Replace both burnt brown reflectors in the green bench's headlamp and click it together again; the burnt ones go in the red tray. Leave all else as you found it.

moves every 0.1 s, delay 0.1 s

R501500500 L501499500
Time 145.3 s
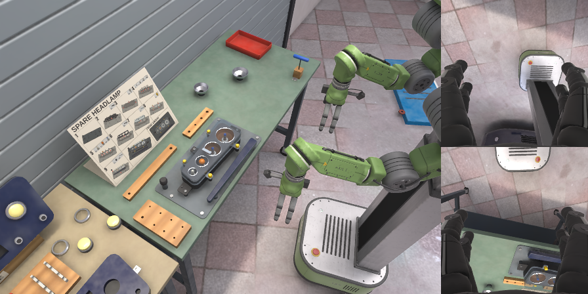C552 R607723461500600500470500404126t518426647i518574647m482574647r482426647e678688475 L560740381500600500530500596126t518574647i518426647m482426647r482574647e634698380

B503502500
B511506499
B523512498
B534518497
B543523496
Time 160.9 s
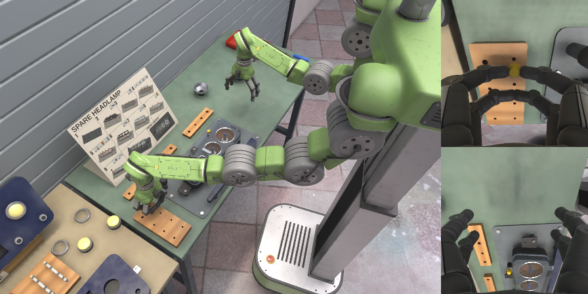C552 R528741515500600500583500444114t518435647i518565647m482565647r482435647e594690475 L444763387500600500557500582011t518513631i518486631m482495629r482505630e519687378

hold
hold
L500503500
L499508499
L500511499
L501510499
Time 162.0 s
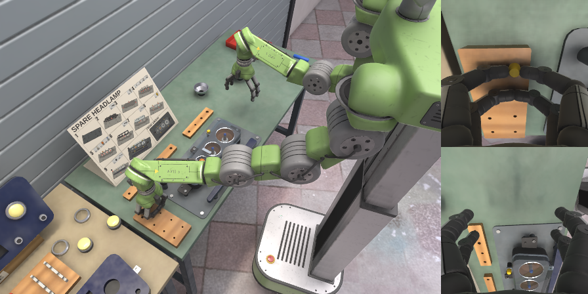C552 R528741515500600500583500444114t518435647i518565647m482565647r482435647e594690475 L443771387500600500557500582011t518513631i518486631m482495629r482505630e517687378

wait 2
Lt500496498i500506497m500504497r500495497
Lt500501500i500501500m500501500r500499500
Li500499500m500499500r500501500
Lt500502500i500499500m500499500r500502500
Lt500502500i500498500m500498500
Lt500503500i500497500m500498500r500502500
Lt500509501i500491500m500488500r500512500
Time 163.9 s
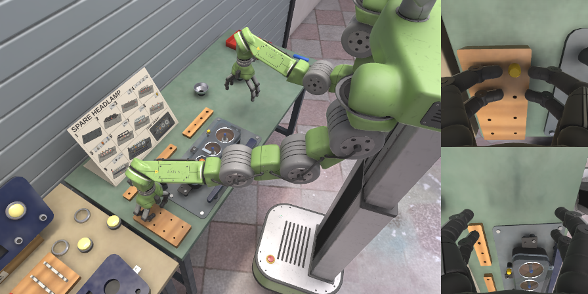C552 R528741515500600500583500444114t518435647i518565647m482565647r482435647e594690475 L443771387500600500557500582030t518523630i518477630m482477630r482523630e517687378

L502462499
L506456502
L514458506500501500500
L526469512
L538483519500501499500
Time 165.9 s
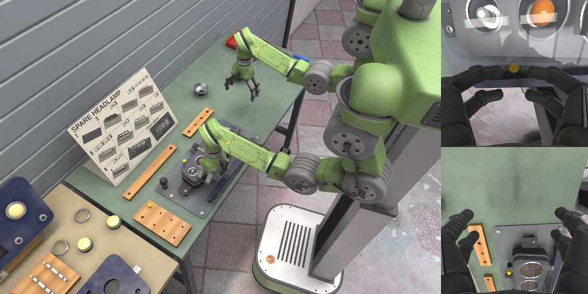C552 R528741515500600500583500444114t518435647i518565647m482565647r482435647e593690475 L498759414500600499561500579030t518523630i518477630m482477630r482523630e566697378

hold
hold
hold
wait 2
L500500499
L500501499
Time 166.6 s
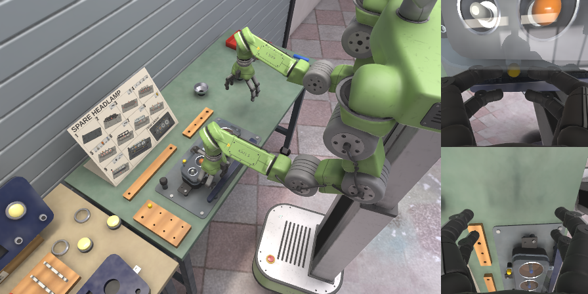C552 R528741515500600500583500444114t518435647i518565647m482565647r482435647e593689475 L499762414500600500561500579030t518523630i518477630m482477630r482523630e567699378

hold
hold
hold
Lt500496500i500505500m500505500r500495500
hold
L501499500t500496500
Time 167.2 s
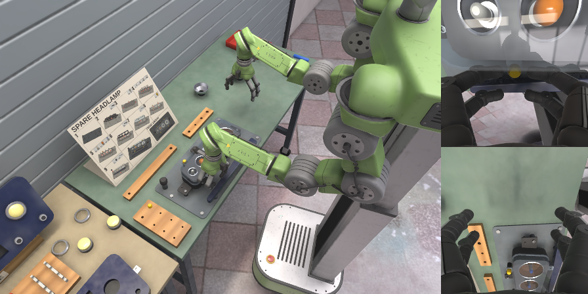C552 R528741515500600500583500444114t518435647i518565647m482565647r482435647e593689475 L498762414500600500561500579026t518521631i518480630m482479630r482521630e566699378

Lt500497500i500505500m500505500r500495500
L501499499t500497500i500505500m500504500r500495500
Lt500497500m500505500
Lt500497500i500499500m500505500r500495500
Lt500496500i500499500m500505500r500495500
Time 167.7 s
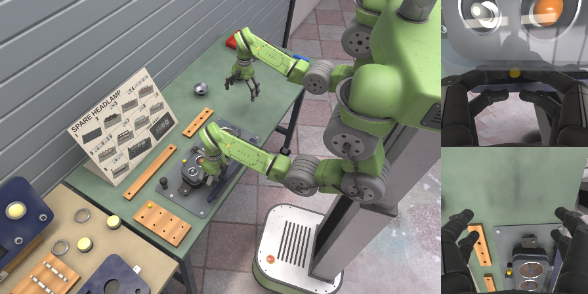C552 R528741515500600500583500444114t518435647i518565647m482565647r482435647e593689475 L498762414500600500561500579015t518516631i518485631m482486630r482514630e566699378

Lt500496500m500505500
Lt500501500m500505500r500495500
Lm500505500r500495500
Lm500505500r500495500
Lt500496498i500506497m500504497r500496497
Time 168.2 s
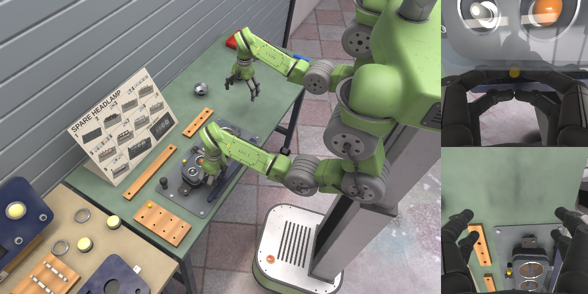C552 R528741515500600500583500444114t518435647i518565647m482565647r482435647e593689475 L498762414500600499561500579016t518515631i518484631m482493630r482507630e566699378

Lt500486493i500518490m500516489r500485489
Lt500480487i500527481m500525479r500475479
Lt500479485i500529478m500527476r500473476
Lr500472476
Lt500479485i500530477m500527477r500473477
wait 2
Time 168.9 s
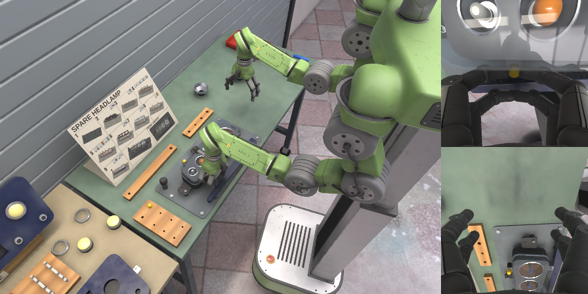C552 R528741515500600500583500444114t518435647i518565647m482565647r482435647e593689475 L499762414500600499561500579010t518512630i518486630m482495629r482505629e566699378

L500498499
L500495499
L501493499
L501492499
hold
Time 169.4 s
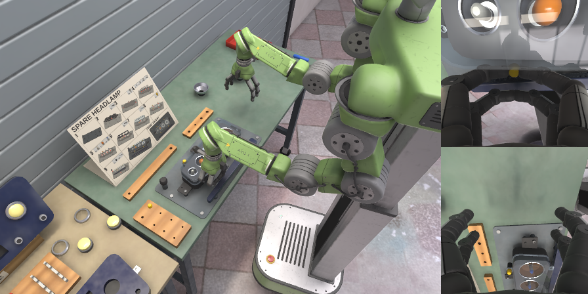C552 R528741515500600500583500444114t518435647i518565647m482565647r482435647e593689475 L498760414500600499561501579010t518512631i518486631m482495629r482505629e567698378

L501498499
hold
hold
hold
L501492500t500483487i500527480m500523482r500476482
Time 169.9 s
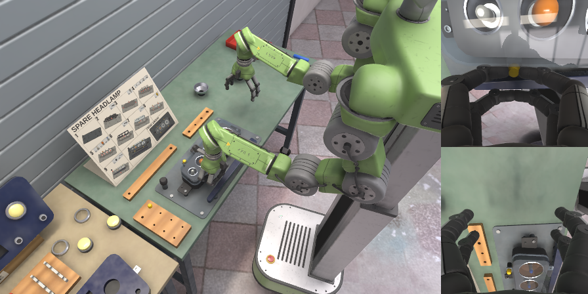C552 R528741515500600500583500444114t518435647i518565647m482565647r482435647e593689475 L498760414500600500561500579010t518512631i518486631m482495629r482505629e566698378

L501484500t500486490i500522485m500519487r500481487
L501475498t501488491i500519487m500516489r500483489
L499471495500501500500t501489493i500517489m500514491r500485490
L493477484500504500500t501490494i500516491m500513492r500487492
L486487473500509500500t500491495i500514492m500511493r500488493
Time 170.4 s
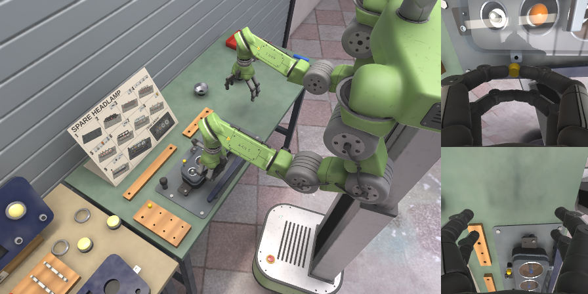C552 R528741515500600500583500444114t518435647i518565647m482565647r482435647e593689475 L498749413500600500562500578010t519512631i518486631m482495629r482505629e566695377

L480495464500514499500r500489493
L478499461500517499500t500492495i500513493m500510494
L480500461500518500500i500512493r500490494
L482499464500518501500
L483499467499518501500t499493495m500509494
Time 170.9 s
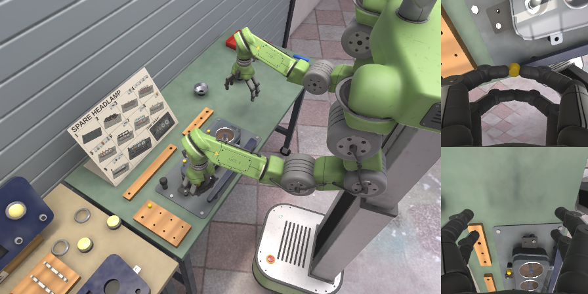C552 R528741515500600500583500444114t518435647i518565647m482565647r482435647e593689475 L486747392500600501583499556010t519512631i518486631m482495629r482506630e560695375

L484499468499518501500
L484499469500518500500t500493496m500509495
L483500469500518500500i500511494r500491494
L483501469499518501500
L485502470499518501500
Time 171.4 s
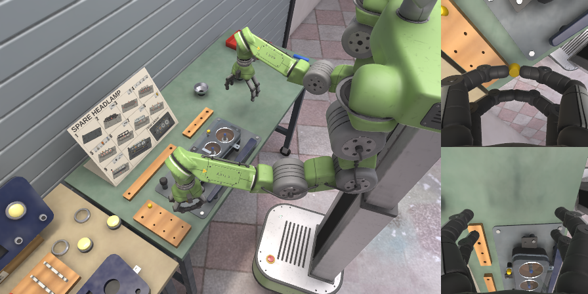C552 R528741515500600500583500444114t518435647i518565647m482565647r482435647e593689475 L477747377501600501596499528010t519512631i518486631m482495629r482506630e554695372

L487507473500518501500
L489514477500518500500
L492523483499517500500
L494530489499515501500
L498528495500511501500
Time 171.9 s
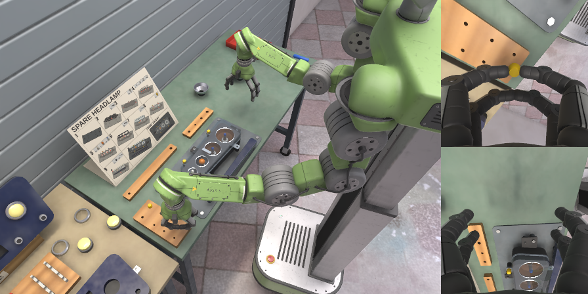C552 R528741515500600500583500444114t518435647i518565647m482565647r482435647e594689475 L470755365501600500600499496010t519512631i518486631m482495629r482506630e547698369

L500521499500507501500
L501511500
hold
hold
hold
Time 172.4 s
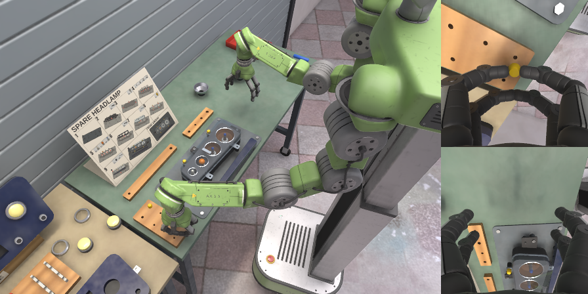C552 R528741515500600500583500444114t518435647i518565647m482565647r482435647e594689475 L470763364500600500599500487010t519512631i518486631m482495629r482506630e547702368

hold
L501499501
hold
L502499501
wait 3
L501501501499500501500e502496501
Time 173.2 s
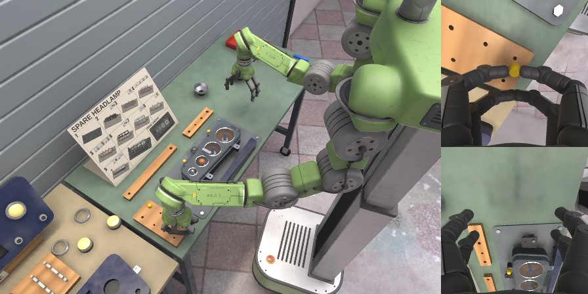C552 R528741515500600500583500444114t518435647i518565647m482565647r482435647e594689475 L470763364500600500599500487010t519512631i518486631m482495629r482506630e547702368

L502504502498500502500e505498502
L502506502497500503500e506502503
Re499500500 L502508502e504506502
L501508501
L501509500
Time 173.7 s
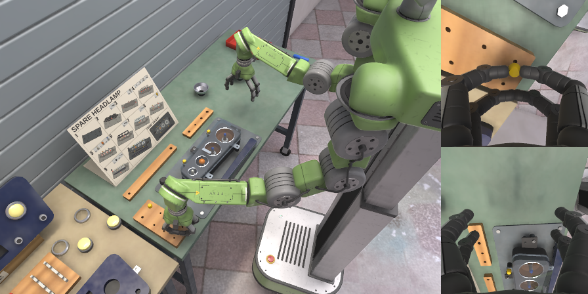C552 R528741515500600500583500444114t518435647i518565647m482565647r482435647e594689475 L470766365497600497599503487010t519512631i518486631m482495629r482506630e550702369

L501509500
L501509500
L501507500
L501505499
hold
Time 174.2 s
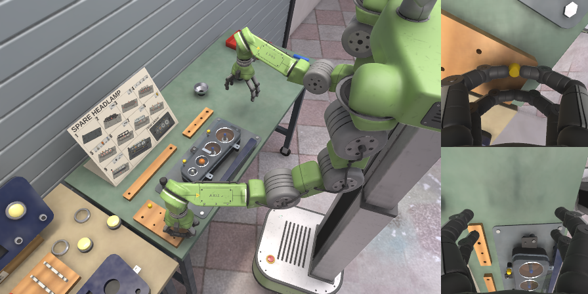C552 R528741515500600500583500444114t518435647i518565647m482565647r482435647e594689475 L470771365497600497599503487010t519512631i518486631m482495629r482506630e549704369

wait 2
Lt500496498i500506497m500505497r500495497
Lt500500501i500501500m500501500r500499500
Lt500501500i500499500m500499500r500501500
Lt500502500i500499500m500499500r500501500
L501501500t500502499i500498499m500498499r500502499
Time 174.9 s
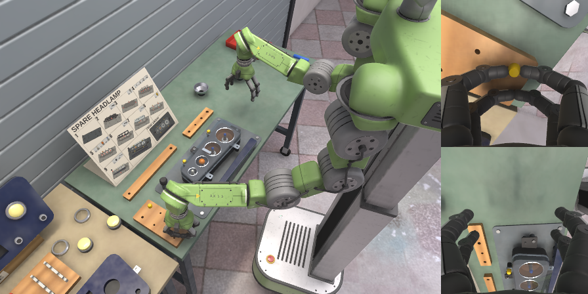C552 R528741515500600500583500444114t518435647i518565647m482565647r482435647e594689475 L470771365497600497599503487013t519513631i518485631m482494630r482507631e549704369

Lt500503500i500498500m500498500r500502500
Lt500509501i500491500m500488500r500512500
Lt500514501i500490500m500485500r500514500
Lt500514501i500492500m500487500r500512500
Lt499510502i500498500
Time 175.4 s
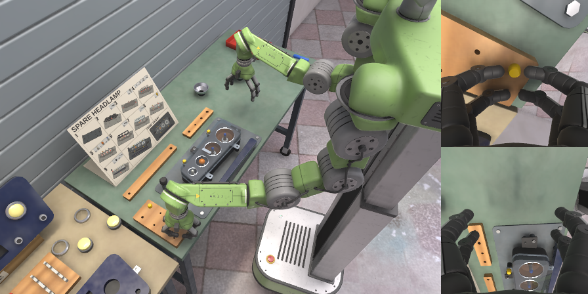C552 R528741515500600500583500444114t518435647i518565647m482565647r482435647e594689475 L470771365497600497599503487028t519521630i518477631m482484630r482516630e549704369

Li500502500m500497501
Lt499503501
hold
Lt500500501
Lt500499501
Lt500498501
L501495500t500498501
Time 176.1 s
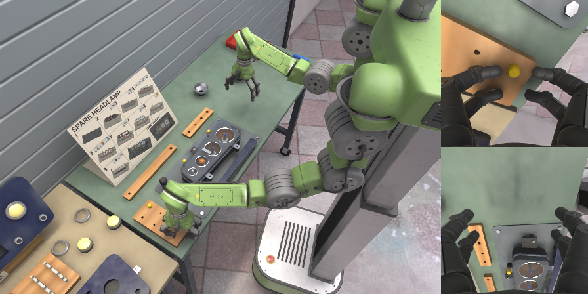C552 R528741515500600500583500444114t518435647i518565647m482565647r482435647e594689475 L471771365497600497599502487036t518528630i518477631m482477631r482523630e549704369

L500487500t500498501
L500474500500503500500t501497500
L501461500500508500500t501496500
L502457504500513500500
L502460510500516500500
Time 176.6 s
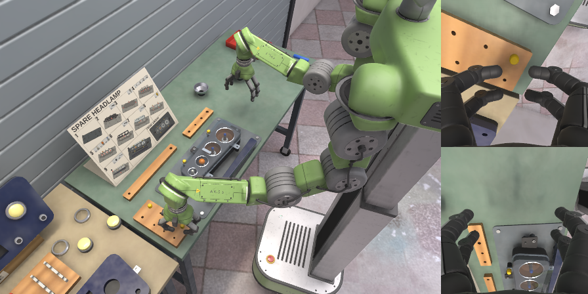C552 R528741515500600500583500444114t518435647i518565647m482565647r482435647e594689475 L470759365496600497598503480031t519524631i518477631m482477631r482523630e550701369

L504471520500518499500
L505484530500518499500
L506494535500518499500
L506497537500518499500
L507499537500518499500
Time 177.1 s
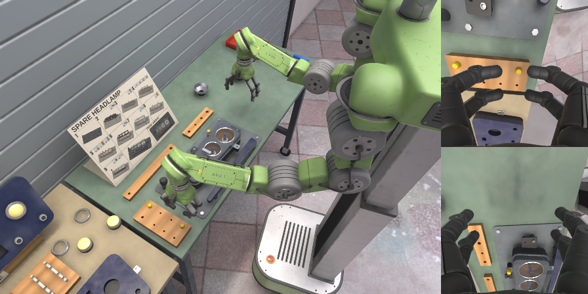C552 R528741515500600500583500444114t518435647i518565647m482565647r482435647e594689475 L473748379496600498586502449030t519523631i518477631m482477631r482523630e551698372

L508500536500518499500
L507500534500518499500
L506500533500518500500
L506499533501518500500
L506499533501519499500
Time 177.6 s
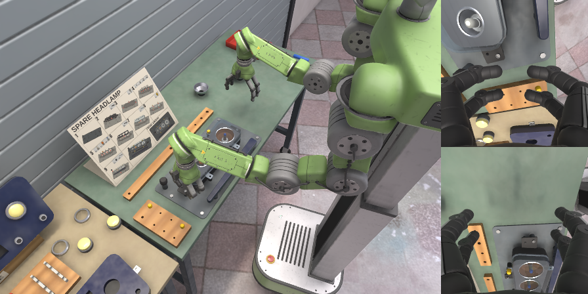C552 R528741515500600500583500444114t518435647i518565647m482565647r482435647e594689475 L476748400497600498561501421030t519523631i518477631m482477631r482523630e551698379

L506499532500518499500
L506499532500518500500
L506499532501518500500
L506500531501518499500
L506499532501518499500
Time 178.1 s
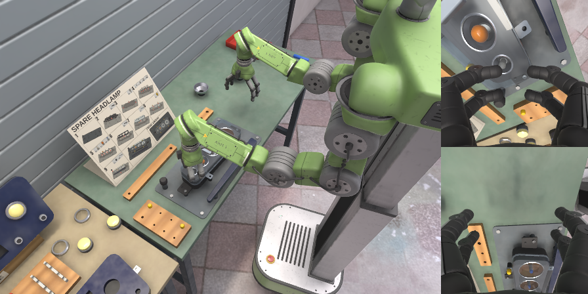C552 R528741515500600500583500444114t518435647i518565647m482565647r482435647e594689475 L479749416498600499534500406030t519523631i518477631m482477631r482523630e550697384

L506499532500518500500
L506500533500518500500
L506499533501518499500
L507499534501518499500
L507499535500518500500
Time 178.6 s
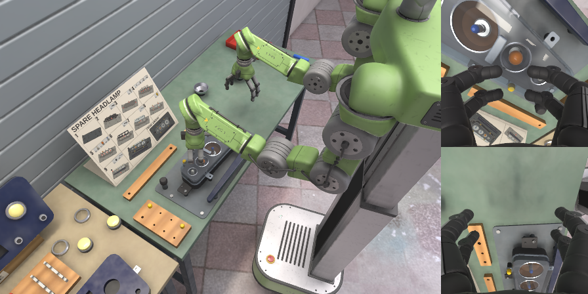C552 R528741515500600500583500444114t518435647i518565647m482565647r482435647e594689475 L482748434499600500501500400030t519523631i518477631m482477631r482523630e547696391

L507499536500518500500
L507499538501518500500
L507499541501518500500
L508499544500518500500
L508499546500517499500
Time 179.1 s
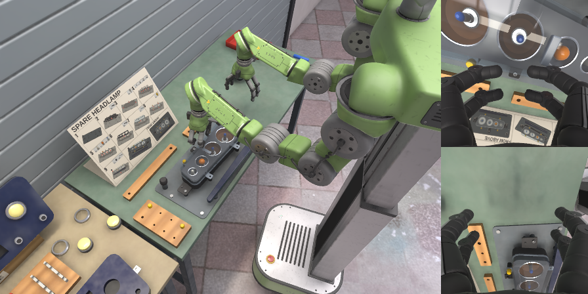C552 R528741515500600500583500444114t518435647i518565647m482565647r482435647e594689475 L486748458499600499464499407030t519523631i518477631m482477631r482523630e543691405

L508500546501516499500
L507506537501512500500
L505517522501506501500
L502522509501502501500
L501521501
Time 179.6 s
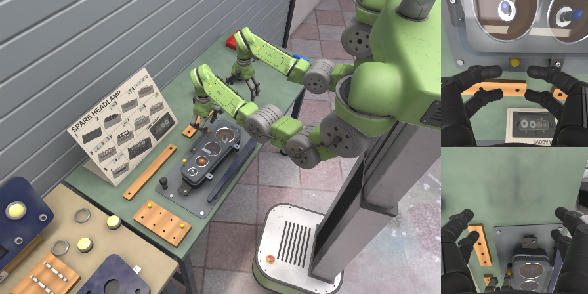C552 R528741515500600500583500444114t518435647i518565647m482565647r482435647e594689475 L489754474500600499448499415030t519523631i518477631m482477631r482523630e540686416

L501518498501500500500
L501515497
L500510498
L500505499
hold
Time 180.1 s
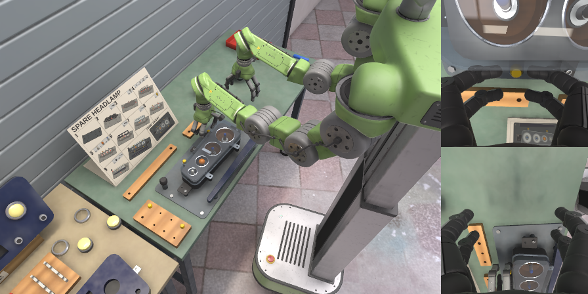C552 R528741515500600500583500444114t518435647i518565647m482565647r482435647e594689475 L489762475500600500448500415030t519523631i518477631m482477631r482523630e539688417

L501499498
hold
R501499498 Lt500496499i500505500m500505500r500495500
L501499498
Lt500496500i500505500m500505500r500495500
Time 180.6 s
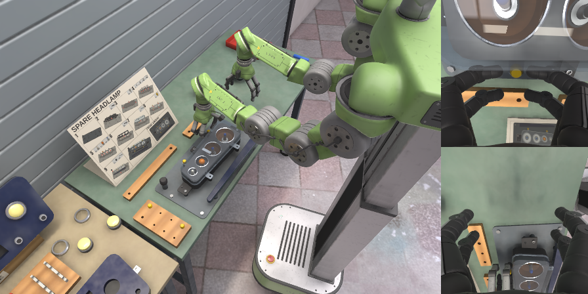C552 R528741515500600500583500444114t518435647i518565647m482565647r482435647e594689475 L489762474500600500448500415026t519521631i518479631m482479631r482521630e539688417

Lt500497500i500505500m500505500r500495500
Li500505500m500505500r500495500
Lt500497500i500505500m500505500r500495500
Lt500497500i500505500m500505500r500495500
Lt500496500i500505500m500505500r500495500
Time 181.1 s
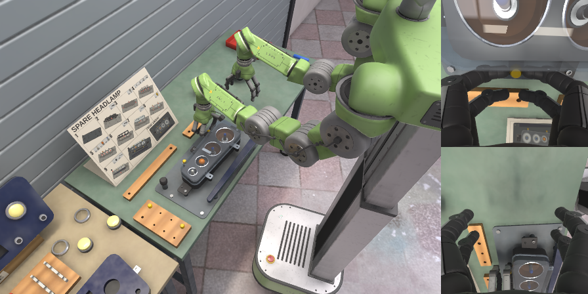C552 R528741515500600500583500444114t518435647i518565647m482565647r482435647e594689475 L489762474500600500448500415015t519516631i518486631m482486631r482513630e539688417

Lt500501500i500500499m500505500r500495500
Li500500499m500505499r500495500
Lm500505499r500495500
Lt500495498i500506497m500505497r500496497
Lt500487493i500518490m500515489r500485489
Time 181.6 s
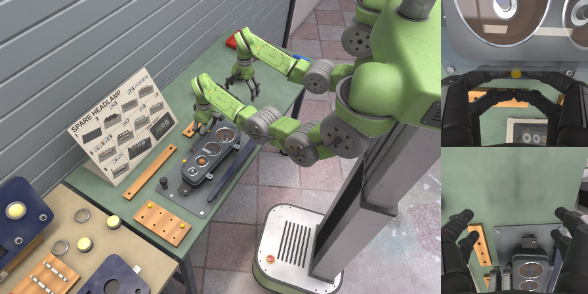C552 R528741515500600500583500444114t518435647i518565647m482565647r482435647e594689475 L489762474500600500448500415015t519517631i518486630m482493630r482507631e539688417

Lt500481487i500526481m500524480r500477480
Lt499482488i500526481r500477481
Lt499481487i500527479m500525480r500475480
Lt499479487i500529478m500525480r500475480
Lt500479485i500530476m500526478r500474478
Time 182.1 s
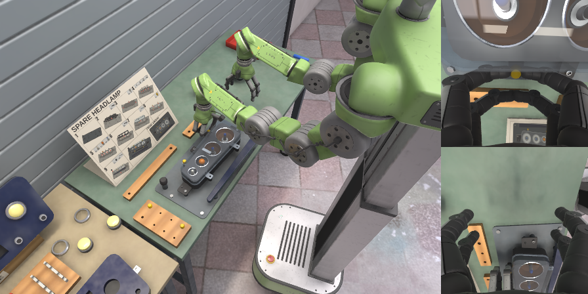C552 R528741515500600500583500444114t518435647i518565647m482565647r482435647e594689475 L489762474500600500448500415010t518514630i518488630m482495628r482505628e540689417

L501497499t501480486i500529478m500524480r500475480
L501495499t501482487i500527480m500522483r500478482
L501493499r500477482
L501492499t499480485i500529476m500525480r500475479
L501492499t499479483i500530473m500526478r500474477
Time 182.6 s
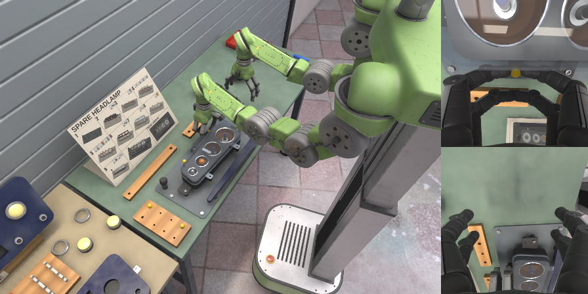C552 R528741515500600500583500444114t518435647i518565647m482565647r482435647e594689475 L489761474500600500448500415010t520514631i518488631m482495629r482505629e540689416

Lt499479484
hold
hold
Lt501482487i500527478m500522482r500477482
Lt502483488i500526480m500521484r500478483
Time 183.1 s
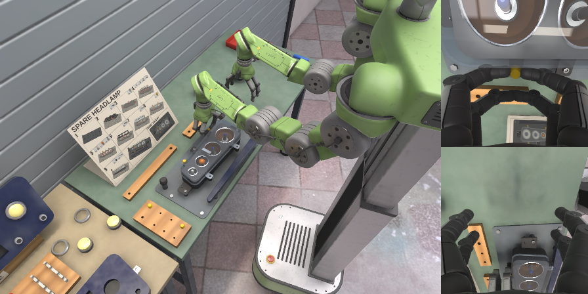C552 R528741515500600500583500444114t518435647i518565647m482565647r482435647e594689475 L489759474500600500448500415010t517514631i518488631m482495629r482505629e540688416

L501496499i500525481r500479484
L501489499t501486490i499522484m500518487r500482487
L501479498t499489493i499517489m500513492r500487492
L501469498t499491494i499515490m500511493r500489493
L499468491
